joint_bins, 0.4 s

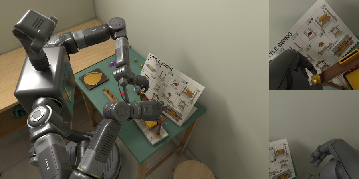R joints 105 73 -81 131 -112 61 -92, 442 -201 433, 29 50 -82, 95 -22 20, 22, tips 15 28 125, 24 65 126, 7 65 125, -10 40 66, -22 39 60. L joints 97 17 -99 112 -119 100 -61, 430 25 249, 0 -1 -100, -91 -42 1, 10, tips 15 -31 125, 15 -68 126, 6 -43 74, -10 -40 65, -21 -39 59. Torso joints 354. Base. Camera 297 -648 1110, 9 63 -77, 99 -13 0

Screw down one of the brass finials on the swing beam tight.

128 128 128 128 128 128 128 58 128 128 128 128 128 128 128 128 128 128 128 128 128 128 128 128 128 128 128 128 128 128 0 129 118 124 130 139 125 128 128 125 128 128 125 129 127 125 128 128 128 128
